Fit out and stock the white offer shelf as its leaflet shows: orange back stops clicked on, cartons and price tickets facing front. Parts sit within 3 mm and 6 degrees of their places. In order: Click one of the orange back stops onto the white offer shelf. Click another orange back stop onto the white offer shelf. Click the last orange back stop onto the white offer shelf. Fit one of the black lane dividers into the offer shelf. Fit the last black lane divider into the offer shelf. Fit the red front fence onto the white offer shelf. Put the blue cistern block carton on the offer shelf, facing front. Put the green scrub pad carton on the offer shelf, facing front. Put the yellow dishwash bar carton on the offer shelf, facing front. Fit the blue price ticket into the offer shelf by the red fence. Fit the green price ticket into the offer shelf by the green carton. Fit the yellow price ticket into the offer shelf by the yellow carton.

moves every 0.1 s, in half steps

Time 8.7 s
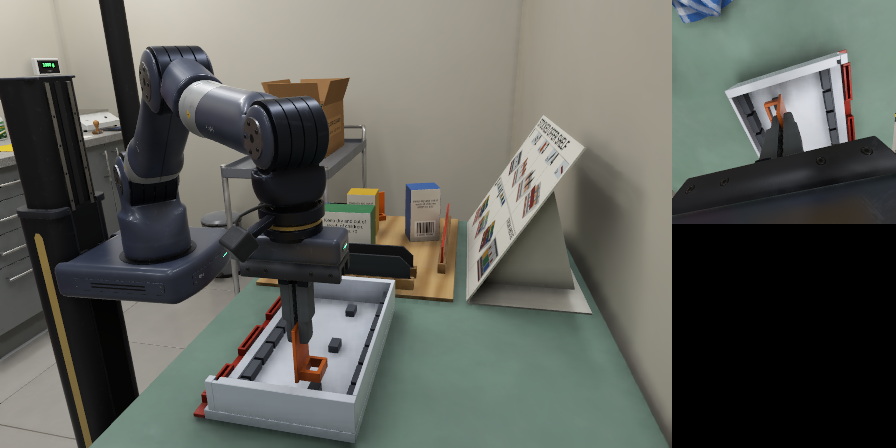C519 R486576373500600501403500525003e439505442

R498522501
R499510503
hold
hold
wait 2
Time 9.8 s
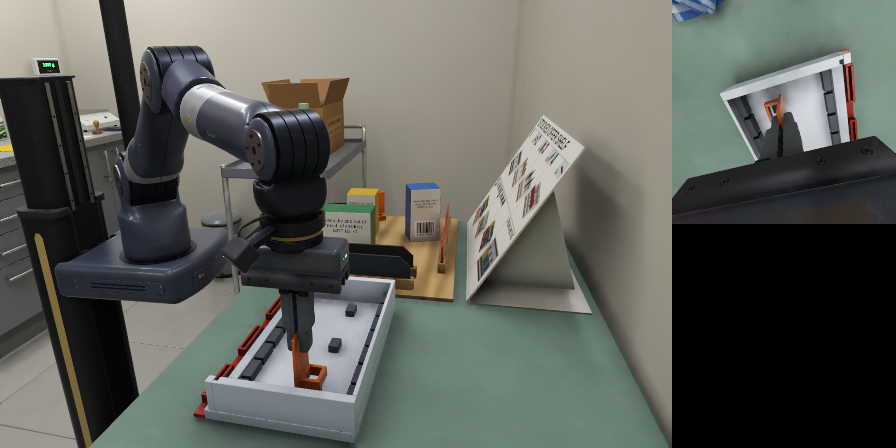C519 R486578374500600500403500525003e439505442

R498506501499500498500
R497516502
R496520505
R498522504
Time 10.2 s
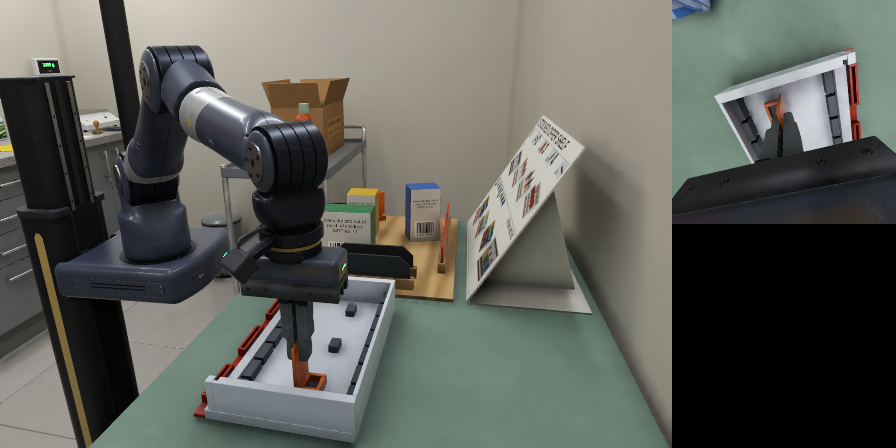C519 R486581374500600500403500525003e439505442

R498524501
R498526501
R499524503
hold
R499516503
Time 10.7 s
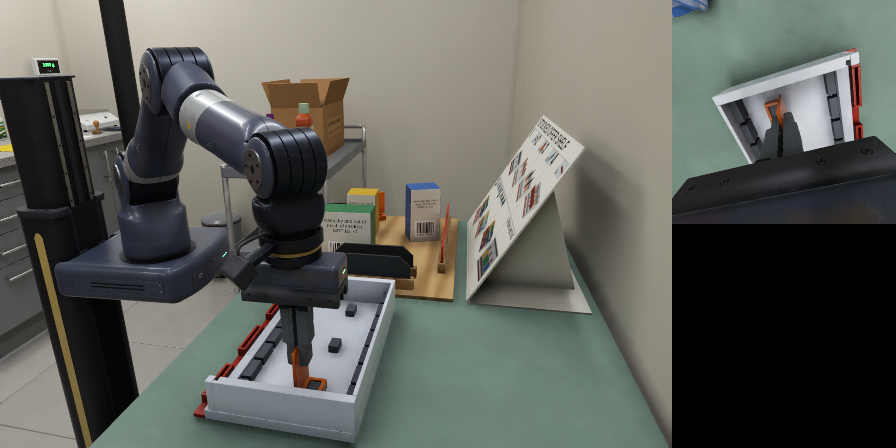C519 R486583374501600500403501525003e439506442

R499508503
R499498503
R499492503
R499490503
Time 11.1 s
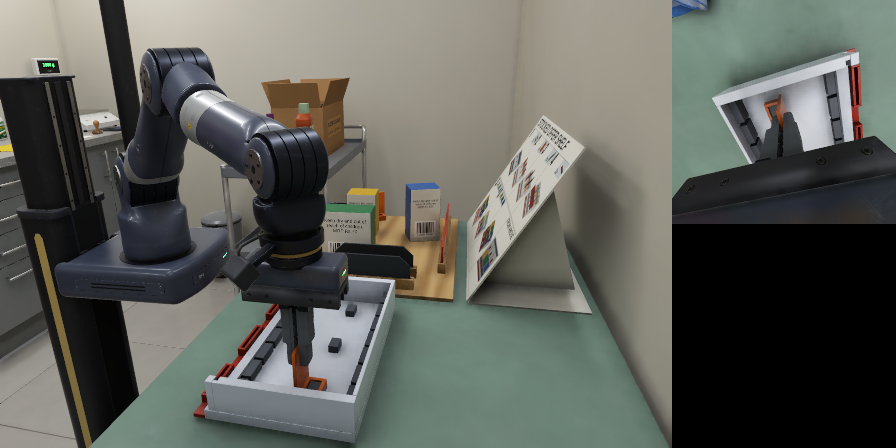C519 R486583374500600500403500525003e439506442

hold
hold
R499490503499500498517
hold
hold
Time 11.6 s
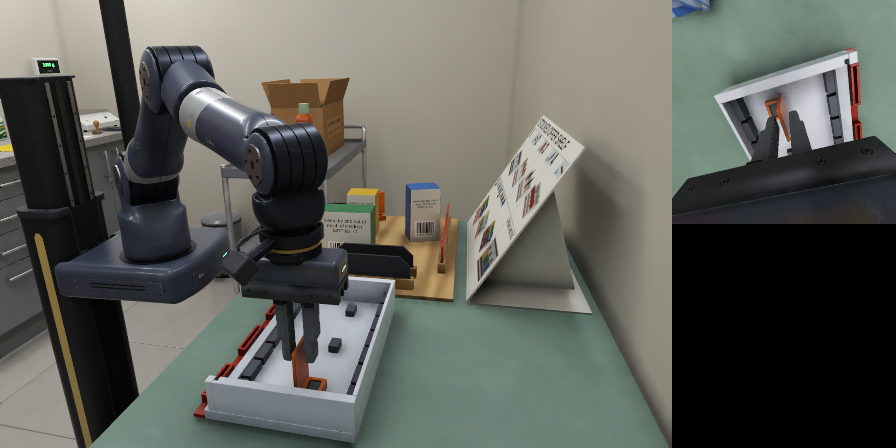C519 R486582374501600500403501525020e439505442

hold
R498488501
R498470501
R496454512500498500500
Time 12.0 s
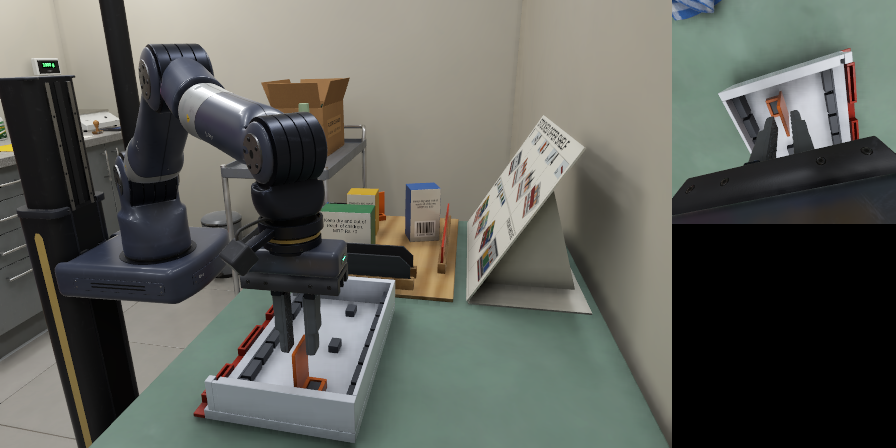C519 R486578374501600500403501525020e439504443

R493444533500494500500
R488450565500488500503
R482466596500482500500
R478482615500478500500
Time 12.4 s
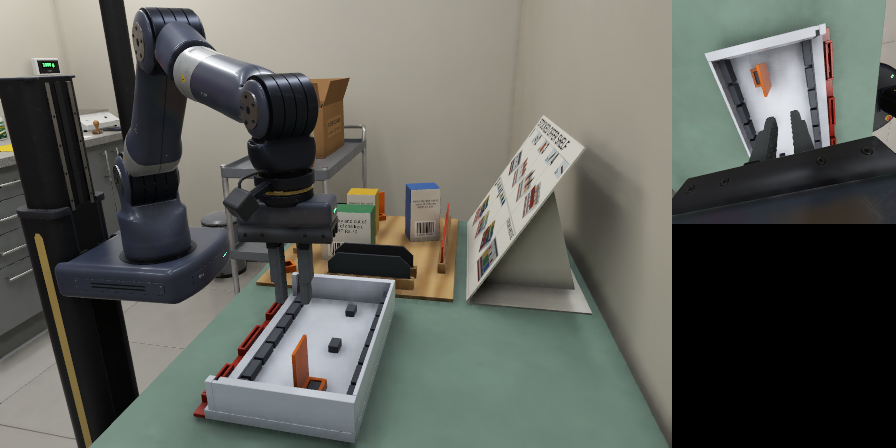C519 R483569390501600499401501514020e434491453

R477490624501476502500
R478496623501476502505
R477498621501476502500
R477498621502478499500
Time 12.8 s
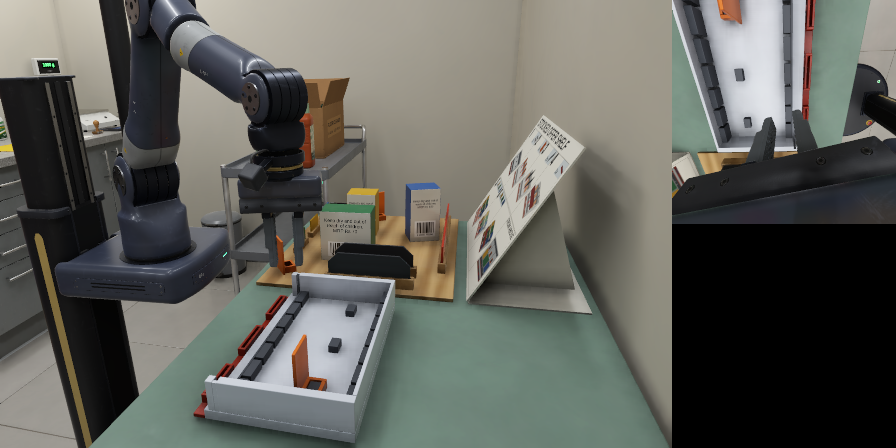C519 R479569416500600499400500496025e427477471

R477498621502478499500
R479500620501476502500
R478500623501476502500
R479500620503478501504
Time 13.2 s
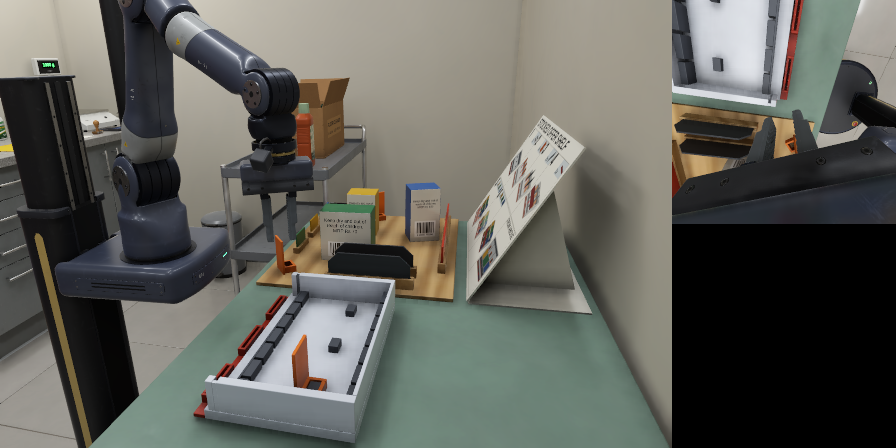C519 R474569443500600499402500479025e418469487

R480500614503478501500
R480506607501478502500
R483512598500482500500
R486518577502486499500
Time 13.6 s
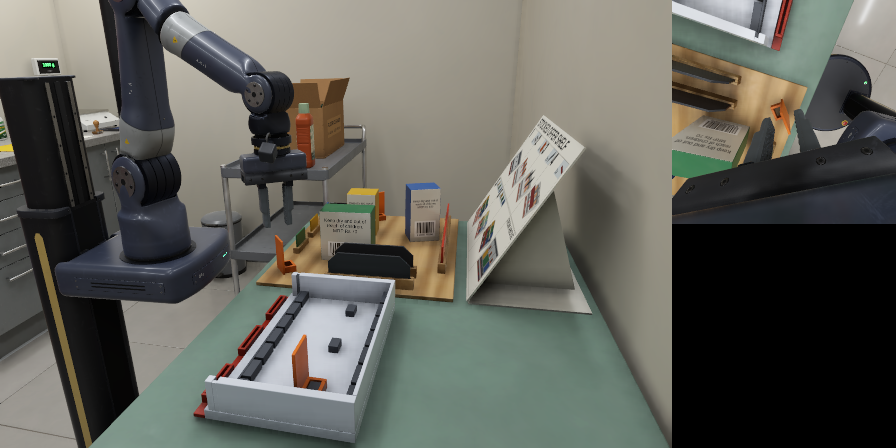C519 R470571465500600499406500465029e409465498

R491524547503490501500
R497520521
R500510507
hold
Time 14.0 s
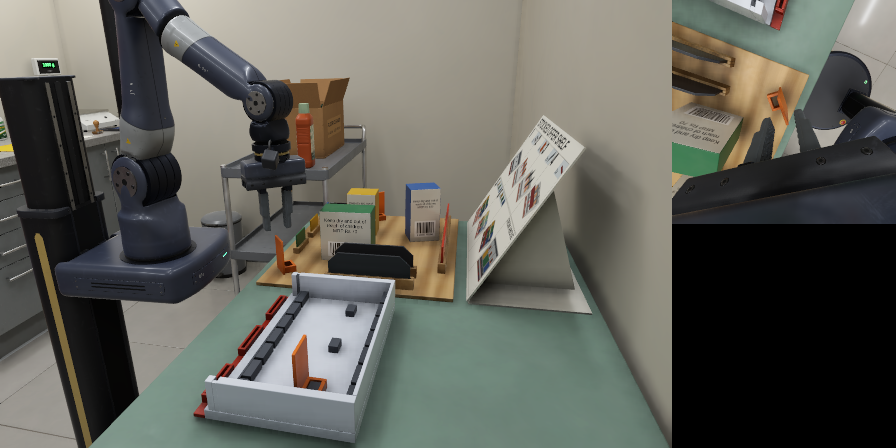C519 R469574469500600500408500462029e408465499

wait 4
R501500497
hold
hold
R500500500
hold
R500502500
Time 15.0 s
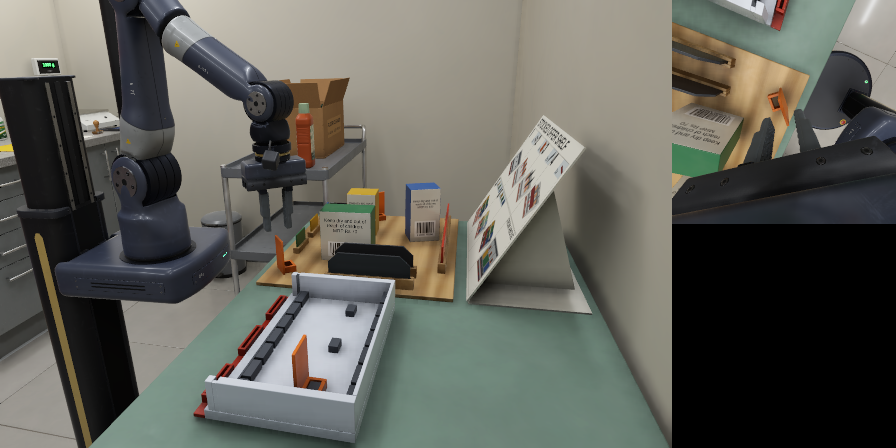C519 R469574469500600500408500462029e409465499

R500512500
R500524500499500498500
R499534498
R499538498
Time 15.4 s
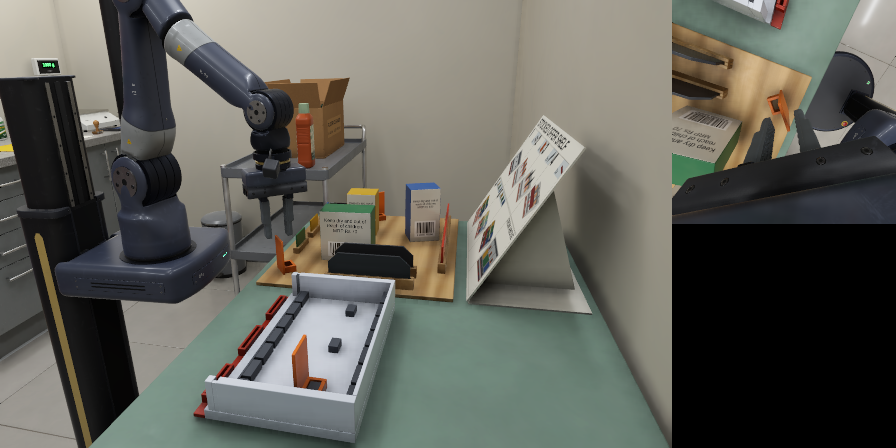C519 R470579469500600500408500462029e412466498

R500534500
R500526500500500500471
R500516500
R497508499
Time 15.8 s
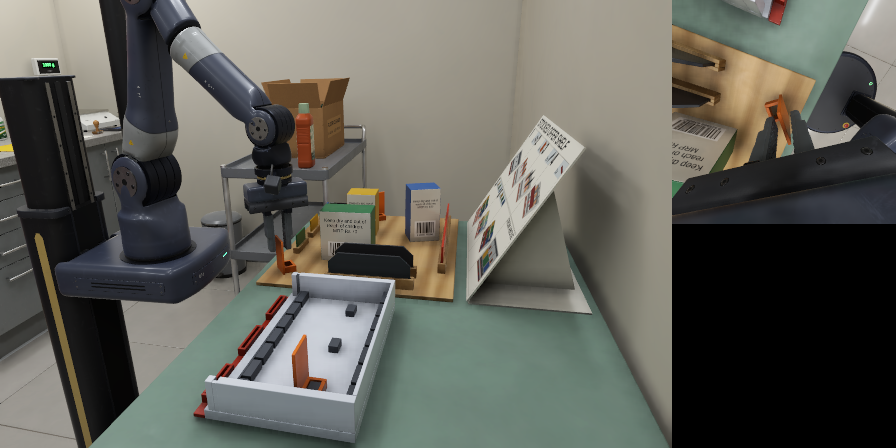C519 R470585469500600500408500462016e416467495

hold
hold
R500500500
hold
R500496500
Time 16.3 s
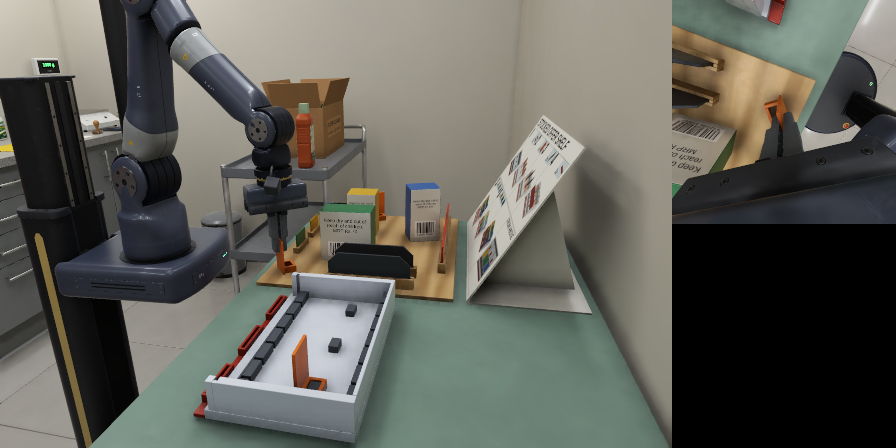C519 R470586469500600500408500462003e416467495

R501478497
R504458488500502500500
R513446458500510500500
R523442427500520500500
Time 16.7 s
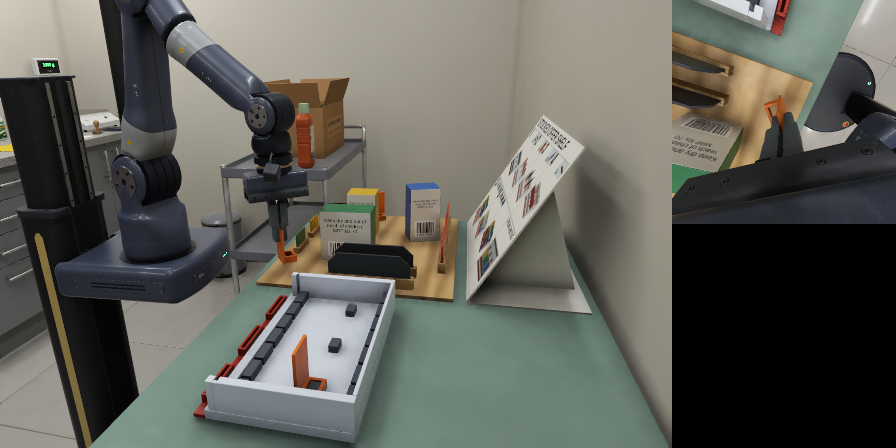C519 R471578465501600500406500465003e413466496

R532454400500526500500
R536470385500530500500
R537486379500532500500
R538494376498532501500
